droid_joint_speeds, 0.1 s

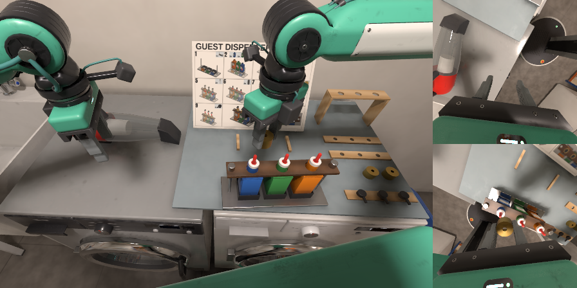R joints 114 49 -94 132 111 -90 -122, 393 -173 252, -1 0 -100, 42 -91 0, 33. L joints 103 45 -84 124 -74 97 -8, 443 160 251, 0 0 -100, -100 -3 0, 54. Torso joints 632. Base. Camera 131 -14 569, 64 -13 -76, -20 -98 0

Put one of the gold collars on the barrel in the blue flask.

[-0.25, -0.02, -0.15, 0.11, -0.36, 0.17, 0.10, 0.78, -0.02, 0.01, -0.02, 0.02, -0.03, -0.02, 0.01, 0.51, 0.017, 0.000, 0.000, 0.00]
